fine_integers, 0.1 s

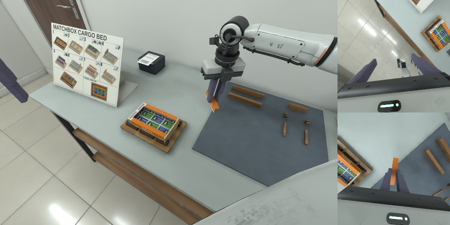R 499 -364 105, 4 -1 -100, -23 -97 0, 17. L 492 239 307, 0 0 -100, 0 -100 0, 128. Base. Head -22 48. Camera 143 -29 529, 62 -25 -74, -37 -93 0
49904,-36374,10528,31133,-3565,654,1722,49164,23894,30674,31409,20,-8,12800,0,0,0,-3840,8394

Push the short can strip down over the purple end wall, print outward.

51506,-31333,10527,31005,-5498,668,1422,49176,23891,30661,31405,21,-9,12800,0,6,1,-3860,8397
